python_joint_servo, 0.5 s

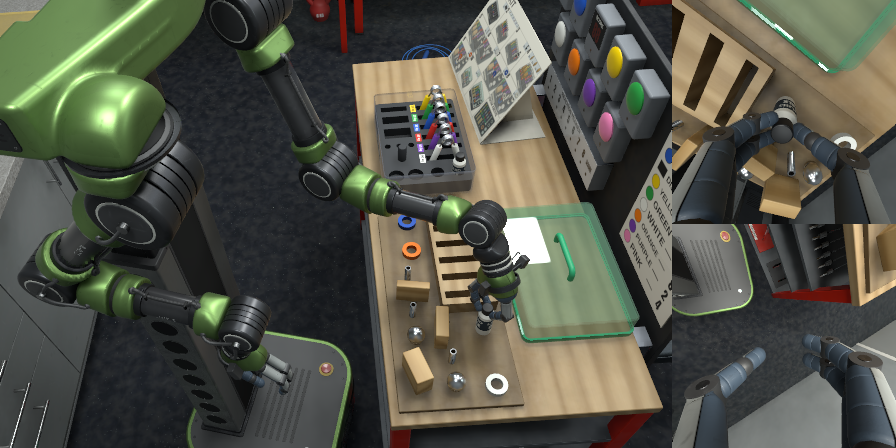R joints 3 -50 138 0 -108 0, 171 -226 957, 35 -2 -94, 94 -4 35, 40, tips 0 -29 145, 12 28 146, -12 28 146. L joints -18 16 84 18 -66 151, 582 26 953, -2 3 -100, 70 -71 -4, 14, tips 0 16 145, 12 -15 146, -12 -15 146. Torso joints 768. Base. Camera 468 -673 2077, -18 60 -78, 98 21 -6
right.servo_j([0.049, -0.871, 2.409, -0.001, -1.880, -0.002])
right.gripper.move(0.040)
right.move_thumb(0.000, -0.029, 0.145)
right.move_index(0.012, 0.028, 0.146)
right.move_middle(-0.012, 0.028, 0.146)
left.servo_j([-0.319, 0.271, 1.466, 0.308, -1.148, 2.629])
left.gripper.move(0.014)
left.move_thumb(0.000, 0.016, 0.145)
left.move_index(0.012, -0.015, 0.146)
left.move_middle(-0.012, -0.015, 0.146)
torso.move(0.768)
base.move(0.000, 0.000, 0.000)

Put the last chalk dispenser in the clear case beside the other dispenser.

right.servo_j([0.047, -0.872, 2.410, 0.000, -1.880, 0.000])
left.servo_j([-0.255, 0.258, 1.745, 0.316, -1.417, 2.661])
left.gripper.move(0.000)
left.move_thumb(0.000, 0.002, 0.138)
left.move_index(0.012, -0.002, 0.142)
left.move_middle(-0.012, -0.003, 0.141)
